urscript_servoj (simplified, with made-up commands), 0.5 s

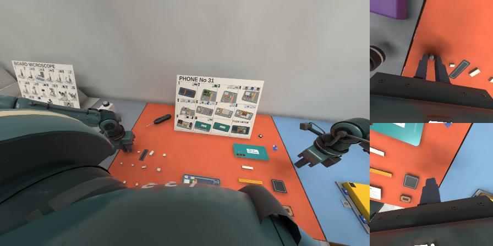R joints 86 47 -102 90 -93 74 -9, 499 -255 94, 1 0 -100, 80 -60 1, 0. L joints 46 97 -88 121 69 -51 -118, 249 439 21, 2 1 -100, 51 -86 0, 17. Torso joints 391. Base. Head 28 47. Camera 99 38 558, 60 32 -73, 47 -88 0
right: servoj([1.4947, 0.8180, -1.7886, 1.5749, -1.6315, 1.2880, -0.1523])
right: rq_move(255)
left: servoj([0.7991, 1.6972, -1.5366, 2.1076, 1.2074, -0.8941, -2.0640])
left: rq_move(216)
set_torso([0.391])
set_base([0.000, 0.000, 0.0000])
set_head([0.4936, 0.8197])

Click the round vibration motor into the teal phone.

left: rq_move(237)
set_base([0.000, 0.000, 0.0004])
